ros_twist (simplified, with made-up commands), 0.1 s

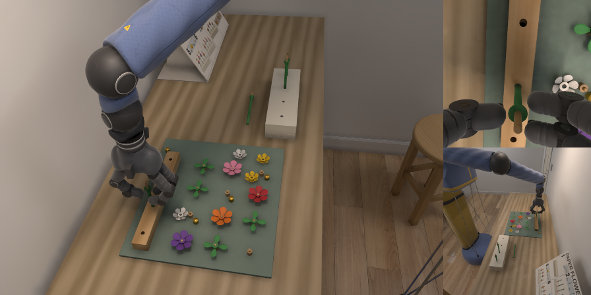R 849 135 86, 0 1 -100, -97 -23 0, 18, tips 0 -22 159, 15 19 160, -15 18 160. Base. Camera 427 575 817, 31 -63 -71, -92 -38 -6

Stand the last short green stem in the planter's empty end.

twist: {linear: {x: 0.001, y: 0.004, z: -0.021}, angular: {x: 0.02, y: -0.01, z: -0.01}}
gripper: {position: 0.011}
thumb: {thumb_x: 0.000, thumb_y: 0.011, thumb_z: 0.000}
index: {index_x: 0.000, index_y: -0.016, index_z: 0.000}
middle: {middle_x: 0.000, middle_y: -0.016, middle_z: 0.000}
cmd_vel: {linear: {x: 0.000, y: 0.000}, angular: {z: 0.00}}
